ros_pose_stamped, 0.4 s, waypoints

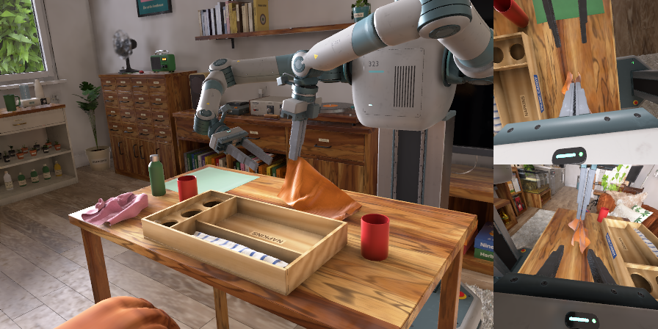R 463 -271 106, 0 90 -43, 100 0 -1, 60. L 466 -145 147, 0 -21 -98, -100 0 0, 2. Base. Camera 1415 495 460, -73 -63 -28, -64 77 -6
right_pose: {position: {x: 0.4629, y: -0.2712, z: 0.1062}, orientation: {x: -0.599, y: -0.595, z: -0.378, w: 0.380}}
right_gripper: {position: 0.0597}
left_pose: {position: {x: 0.4661, y: -0.1447, z: 0.1475}, orientation: {x: 0.704, y: -0.703, z: 0.073, w: 0.073}}
left_gripper: {position: 0.0021}
base: {forward: 0.0000, left: 0.0000, turn_left: 0.000}

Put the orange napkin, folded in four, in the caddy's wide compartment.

right_pose: {position: {x: 0.4633, y: -0.1573, z: 0.0809}, orientation: {x: -0.581, y: -0.579, z: -0.404, w: 0.406}}
left_gripper: {position: 0.0000}
base: {forward: 0.0000, left: -0.0002, turn_left: 0.000}
